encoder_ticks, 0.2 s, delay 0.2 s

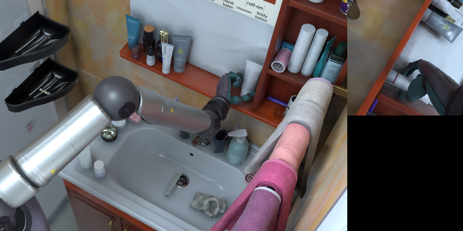R joints -4 71 -10 64 -38 -47 -50, 862 58 468, 97 -19 -18, 19 98 0, 45, tips 15 17 124, 24 77 125, 7 76 125, -10 40 65, -21 39 59. Torso joints 937. Camera 113 -543 1542, 37 47 -80, 82 -57 4
2004,2856,1935,2773,1619,1516,1484,45,15,17,124,24,77,125,7,76,125,-10,40,65,-21,39,59,937

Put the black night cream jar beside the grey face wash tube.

1997,2830,1936,2827,1641,1497,1457,65,15,7,125,24,87,125,7,87,126,-10,40,66,-21,39,60,937
